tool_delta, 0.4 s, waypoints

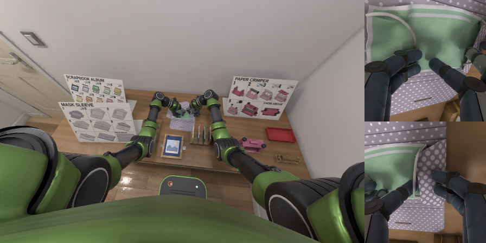R 81 797 528, -14 99 3, 98 14 -14, 19, tips 0 -18 145, 12 17 147, -12 19 147. L -10 805 521, 38 93 -2, 93 -38 -5, 9, tips 0 14 145, 12 -13 147, -12 -13 146. Base. Head 6 60. Camera 826, 0 87 50, 100 0 0

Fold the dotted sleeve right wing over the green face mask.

R500507499499499500486t500508498i500494499m500493498 L500499503500500500505t500500500i500492503m500499500 B500500500
